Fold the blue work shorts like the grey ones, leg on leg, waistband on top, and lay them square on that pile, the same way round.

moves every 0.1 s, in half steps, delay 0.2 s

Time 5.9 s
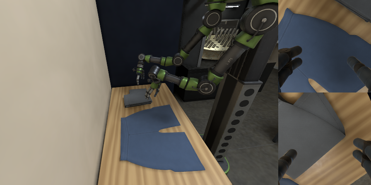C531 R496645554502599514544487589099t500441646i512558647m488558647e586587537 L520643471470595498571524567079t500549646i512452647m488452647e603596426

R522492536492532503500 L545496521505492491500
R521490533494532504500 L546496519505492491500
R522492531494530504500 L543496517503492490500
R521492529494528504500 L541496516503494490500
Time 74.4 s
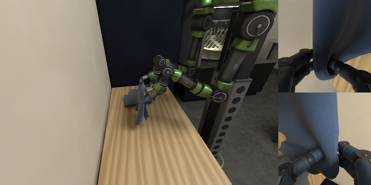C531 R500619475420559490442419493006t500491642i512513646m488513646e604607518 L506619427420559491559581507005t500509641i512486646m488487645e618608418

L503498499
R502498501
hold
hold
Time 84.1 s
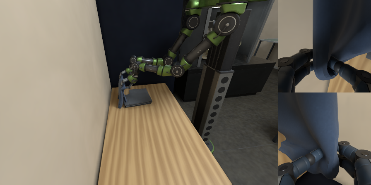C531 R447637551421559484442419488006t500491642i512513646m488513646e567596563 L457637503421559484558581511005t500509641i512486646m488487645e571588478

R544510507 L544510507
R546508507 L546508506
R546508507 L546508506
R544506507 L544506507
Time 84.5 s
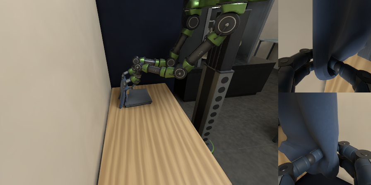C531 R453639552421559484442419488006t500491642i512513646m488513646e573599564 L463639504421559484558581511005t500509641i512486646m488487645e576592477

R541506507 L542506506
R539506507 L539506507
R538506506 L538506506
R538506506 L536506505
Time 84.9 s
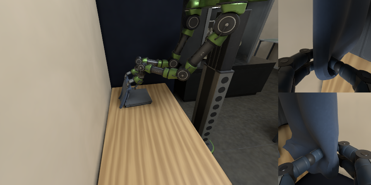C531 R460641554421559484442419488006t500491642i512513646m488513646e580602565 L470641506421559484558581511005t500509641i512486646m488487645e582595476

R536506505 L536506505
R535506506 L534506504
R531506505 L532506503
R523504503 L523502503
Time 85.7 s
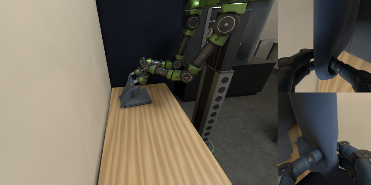C531 R469643555421559484442419488006t500491642i512513646m488513646e589605566 L478643507421559484558581511005t500509641i512487646m488487645e590599475

hold
hold
hold
hold
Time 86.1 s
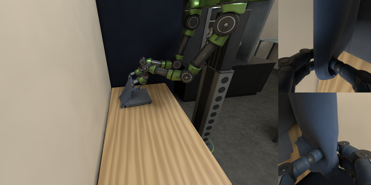C531 R469643556421559484442419488006t500491642i512513646m488513646e589605566 L478643507421559484558581511005t500509641i512487646m488487645e590599475

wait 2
R510500503 L510500503
R519504507 L520502505
R527506509 L527506509
R530508511 L530508511
R530508511 L531510509
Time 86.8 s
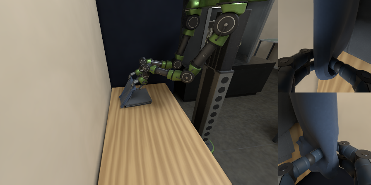C531 R470644556421559484442419488006t500491642i512513646m488513646e590606566 L480644508421559484558581511005t500509641i512487646m488487645e591600475

R530510511 L531512509
R529512510 L529512508
R531514509 L531514509
R531514509 L532514507
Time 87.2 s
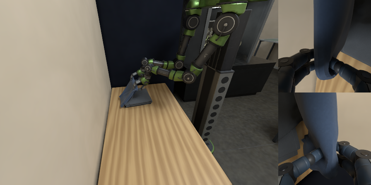C531 R475645558421559484442419488006t500491642i512513646m488513646e594607566 L484646510421559484558581511005t500509641i512487646m488487645e594601474

R531514509 L532514507
R534516508 L532516507
R534516508 L534518508
R534520508 L535520506
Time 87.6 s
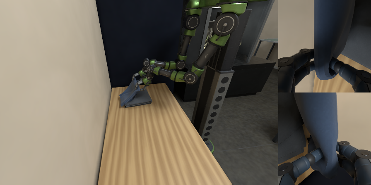C531 R479648560421559484442419488006t500491642i512513646m488513646e599607566 L489648512421559484558581511005t500509641i512487646m488487645e597602474

R532520507 L533520506
R535522506 L533522506
R535524506 L533524506
R533524506 L533526506
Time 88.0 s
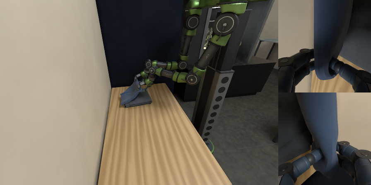C531 R484651561421559484442419488006t500491642i512513646m488513646e604608567 L494651513421559484558581511005t500509641i512487646m488487645e601604473

R533526506 L534526504
R531526505 L532526503
R530526502 L530526502
R530526502 L530526502
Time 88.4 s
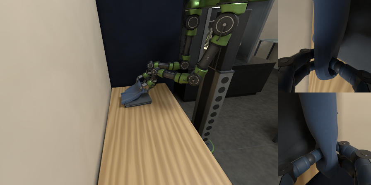C531 R489656562421559484442419488006t500491642i512513646m488513646e610608567 L499656514421559484558581511005t500509641i512487646m488487645e604605472

R529528501 L529528501
R529528501 L529528501
R526526502 L527528500
R524524501 L525526499
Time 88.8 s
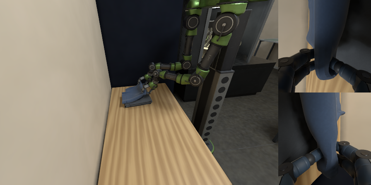C531 R494660563421559484442419488006t500491642i512513646m488513646e614608566 L503660514421559484558581511005t500509641i512487646m488487645e607605470

R522524500 L523524498
R521522499 L521522497
R519522498 L519520498
R518520500 L516520499
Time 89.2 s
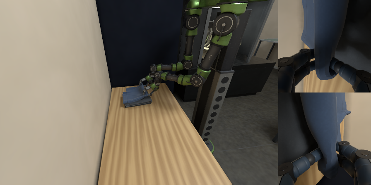C531 R498665563421559484442419488006t500491642i512513646m488513646e617608566 L507665515421559484558581511005t500509641i512487646m488487645e609606469

R516518499 L516518499
R514516498 L516518499
R514516498 L514516498
R512514499 L514516498
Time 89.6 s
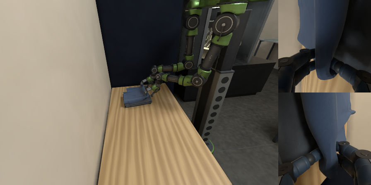C531 R500669563421559484442419488006t500491642i512513646m488513646e619608566 L510669515421559484558581511005t500509641i512487646m488487645e610606469

R512514499 L513514497
R510512498 L513514497
R510512498 L510512498
L508508497
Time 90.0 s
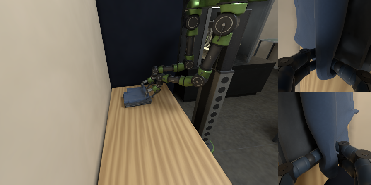C531 R501671563421559484442419488006t500491642i512513646m488513646e621608566 L511671515421559484558581511005t500509641i512487646m488487645e611607468

hold
R503500499
Li500516493
hold
hold
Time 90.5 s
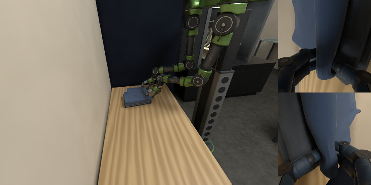C531 R502673563421559484442419488006t500491642i512513646m488513646e621608566 L512673515421559484558581511005t500509641i512486646m488487645e612607468

hold
R503498499t500514494 Lt500487494i500515493
R504496500t500506497i500493496m500493496 L503498499t500495498i500508496m500507497
Rt500489503i500507500m500507500 L504496500t500511502i500493499m500492500
R504494500t500478504i500517501m500517501 L504494500t500523504i500483500m500483501
R503492499t500477503i500519501m500519501 L505492498t500524504i500481501m500481501
R503492499t500481501 L503492499t500521502
R504494497t500484501i500506500m500506500 L503494499t500518501i500494500m500494500
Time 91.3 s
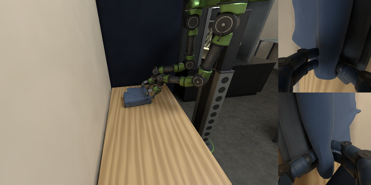C531 R503673563421559484442419488014t500485643i512516646m488516646e621608566 L512673515421559484558581511013t500514643i512483645m488483645e612607468

R504496500t500487501 L503494499t500516501i500499500
R504496500 L503494499t500515501
R504496500 L504496500
R505494498t500491500 L504496500
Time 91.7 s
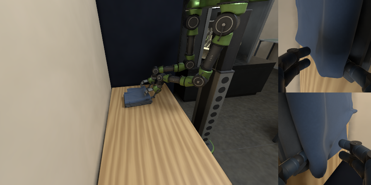C531 R503671563420558484443419488048t500467645i512532647m488532647e622608566 L513671515421559484557581512047t500531645i512467646m488468646e612607468

R505494498 L504496500
L504496500
R504496500t500496501 L504496500t500508501
R506498501t500498501 L507498499t500507501
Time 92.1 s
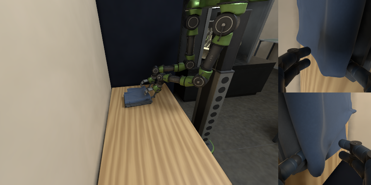C531 R503670563421559484443419488052t500464645i512532647m488532647e622608566 L513670515421559484558581512050t500535645i512468646m488468646e612607467

R509498500t500499501 L509498500t500505501
R513498502t500500501 L513500502
R515498501t500501500 L517500502t500503500
R519498503t500502500 L521500504t500502500
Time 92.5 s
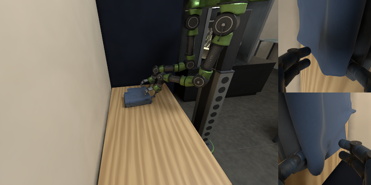C531 R503669563421559484442419488053t500462646i512532647m488532647e623608566 L513669515421559484558581512053t500538646i512468646m488468646e613607467

R521498502 L523500503t500502500
R525496504t500503500 L525500504t500502500
R525496504t500503500 L525500504t500501500
R525498504 L527498505
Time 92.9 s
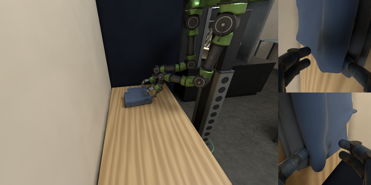C531 R506669563421559484442419488052t500464646i512532647m488532647e625608566 L516669515421559484558581511051t500536646i512468646m488468646e614607466

R525498504 L527498505t500501500
R525498504 L525498504t500500501
R525496504 L525496504t500498500
R527496505 L525494504t500497500
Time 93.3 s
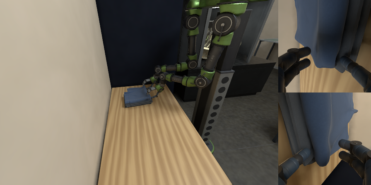C531 R510669564421559484442419488049t500466646i512532647m488532647e629607565 L520669516421559484558581511051t500536646i512468646m488468646e616608465

R527494505 L527494505
R527494505 L527494505
R529494504 L529494506
R529492504 L529494506
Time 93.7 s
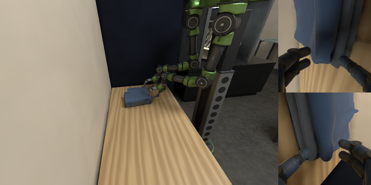C531 R514669565421559484442419488049t500466646i512532647m488532647e633606565 L524669517421559484558581511049t500534646i512468646m488468646e618608464

R529494506 L529494506
R521496504 L521496502
R513496502
hold
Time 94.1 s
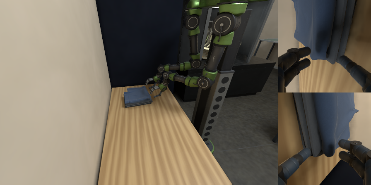C531 R518668566421559484442419488049t500466646i512532647m488532647e637605564 L527668518421559484558581511049t500534646i512468646m488468646e620608462

hold
hold
hold
hold
R503500499 L502498501
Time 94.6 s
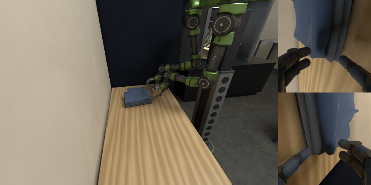C531 R520668566421559484442419488049t500466646i512532647m488532647e638605564 L529668518421559484558581511049t500534646i512468646m488468646e621608461

R502500501
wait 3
R501496498t500496500i500504500m500504500 L501496498t500504500i500496500m500496500
R501492498t500488500i500512500m500512500 L501492498t500512500i500487500m500487500
R502488496t500480500i500520500m500520500 L501488498501500498500t500520500i500479500m500480500
R502484496499500497500t500475500i500525500m500525500 L501484498t500525500i500475500m500475500
R502478496t500477500i500523500m500525500 L501478498501500498500t500526500i500473500m500473500
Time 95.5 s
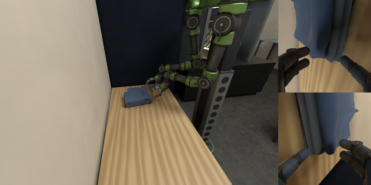C531 R520667566421559484442419488057t500462646i512536647m488536647e638605564 L529667518421559484558581511057t500538646i512464647m488464646e621608462

R499474497500500496500t500477499i500520500m500524499 L500476496499500497500t500522500i500478500m500478500
R500472496502500496500 L500472496500500496500
R500468496502500496500i500509499 L500468496t500507499i500494499m500494499
R500466496502500496500i500505499 L500466496502500496500t500502499m500498500
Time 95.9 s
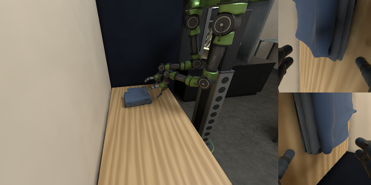C531 R520664566422560484441420488115t500433646i512565648m488566647e638605564 L529664518421560485559580512119t500568646i512432647m488432647e621608461

R498462495500500496500 L500462496503500495500
R498460495501500494500 L499460493501500494500
R498458495501500494500 L498458495501500494500
R498458495501500494500 L498458495501500494500
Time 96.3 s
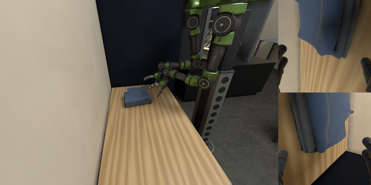C531 R519660565423562485440421488126t500425645i512573647m488574646e637605564 L529660517423562485561579512126t500575646i512427646m488426647e621608461

R499456493501500494500 L498458495
R499456493501500494500 L499456493501498494500
R499454493503500495500 L499454493
R498456495503500495500 L499456493501500494500
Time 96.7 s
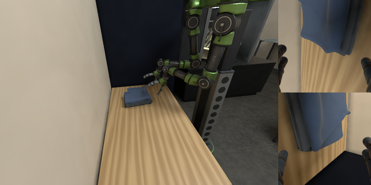C531 R519653565425565485436424487126t500425645i512574647m488574646e635606565 L528652516425565486564576513126t500575645i512426646m488426647e620608462

R498456495501500494500 L498456495501500494500
R498458495 L498458495501500494500
R501460494500500496500 L500460496
R501462494500500496500 L500462496500500496500
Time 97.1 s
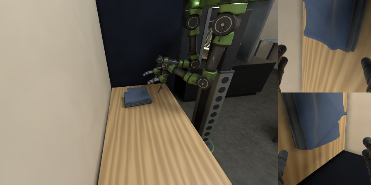C531 R518646564427567486434426487126t500425645i512574647m488574646e633606566 L528646515427567486566574513126t500575645i512426646m488426647e619608463

R501464494501500494500 L501464494500500496500
R500466496 L500466496502500496500
R500470496502500496500 L500470496502500496500
R500474496 L500474496
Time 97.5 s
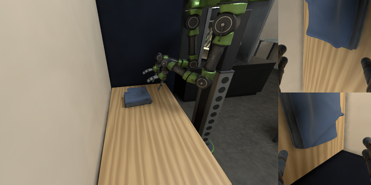C531 R518640563429569486432428487126t500425645i512574647m488574646e630607566 L528640515429569486568572513126t500575645i512426646m488426647e617608464

R500476496501500498500 L500478496501500498500
R501482498 L502482496499498497500
R501486498501500498500 L501486498
hold
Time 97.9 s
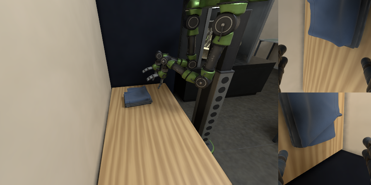C531 R518635562431571486431429486126t500425645i512574647m488574646e627607566 L527635514431571487570571514126t500575645i512426646m488426647e616608465

R501494498 L503496499501500498500
hold
L503498499
hold
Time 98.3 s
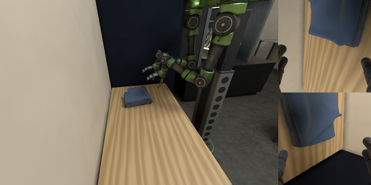C531 R518634562432572487430430486126t500425645i512574647m488574646e626607566 L527633514432572486570570514126t500575645i512426646m488426647e615607465

hold
R485506499
R468512502
R456518502
R453520503
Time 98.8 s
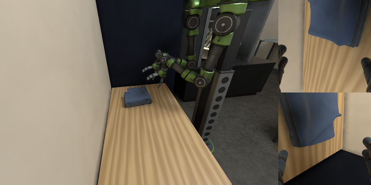C531 R518633562432572487430430486126t500425645i512574647m488574646e625607566 L527633514432572486571569514126t500575645i512426646m488426647e615607465

R453522503
R456522502
R458520503
R459520502
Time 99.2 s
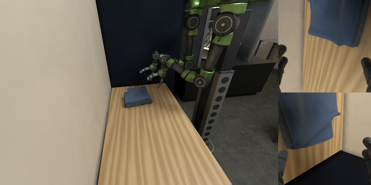C531 R509637563432572487430430486126t500425645i512574647m488574646e618608566 L527633514432572486571569514126t500575645i512426646m488426647e615607466

R462520501
R463520502
R468522502
R471520503
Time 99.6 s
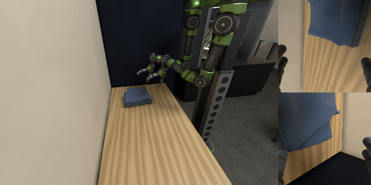C531 R502641563432572487430430486126t500425645i512574647m488574646e612608566 L527633514432572486571569514126t500575645i512426646m488426647e615607465

R475522501
R479520501
R482520500500500500500
R487522500
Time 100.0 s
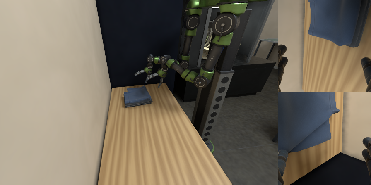C531 R497644564432572487430430486126t500425645i512574647m488574646e607608567 L527633514432572486571569514126t500575645i512426646m488426647e615607465

R491522500
R493522501
R497522501
R500524500
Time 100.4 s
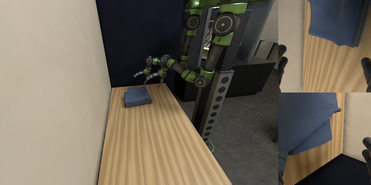C531 R494648564432572486430430486126t500425645i512574647m488574646e605608567 L527633514432572486571569514126t500575645i512426646m488426647e615607465

R503526499
R503528499
R503528499
R503528499
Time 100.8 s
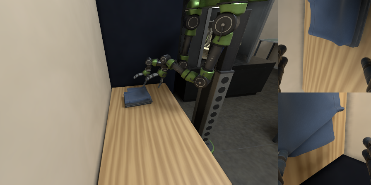C531 R493652564432572486430430486126t500425645i512574647m488574646e605608567 L527633514432572486571569514126t500575645i512426646m488426647e615607465

R503526499
R503524499
R503520499
R503514499
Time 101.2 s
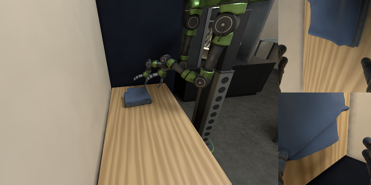C531 R493657564432572486430430486126t500425645i512574647m488574646e605608567 L527633514432572486571569514126t500575645i512426646m488426647e615607465

R504508500
R507504499
R509502500
R511502501
